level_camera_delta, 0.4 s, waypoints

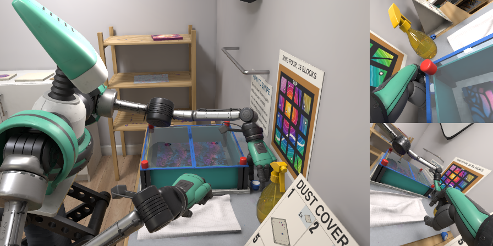R 10 468 609, 22 88 42, 41 -47 78, 17, tips 15 25 124, 15 69 126, 6 44 74, -10 40 66, -21 39 60. L 224 575 857, 0 100 0, -30 0 96, 32, tips 14 -15 125, 15 -79 125, 7 -43 74, -10 -41 66, -21 -39 59. Base. Camera 613, -1 39 92, 100 2 0

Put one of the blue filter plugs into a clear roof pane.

R500500500500500500501t500500500i500499500m500500500l500500500 L500500500500500500491t500493500i500507500m500500500r500500500l500500499 B500500500
